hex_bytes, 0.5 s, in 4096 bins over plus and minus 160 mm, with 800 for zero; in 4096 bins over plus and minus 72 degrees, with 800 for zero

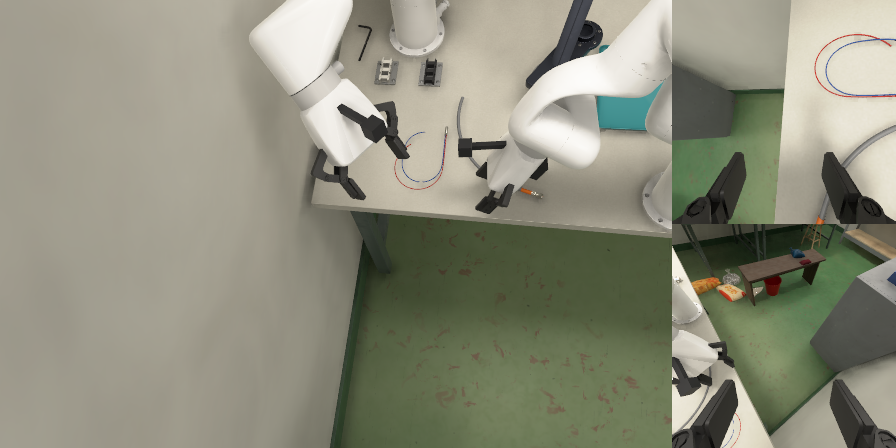R -110 904 433, 47 67 -57, -70 -11 -70, 89. L 65 1169 506, -51 84 -19, 9 27 96, 76. Camera 1247, -18 92 36, 98 19 0

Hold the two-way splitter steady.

800800800800800800000561C1E553675838818256
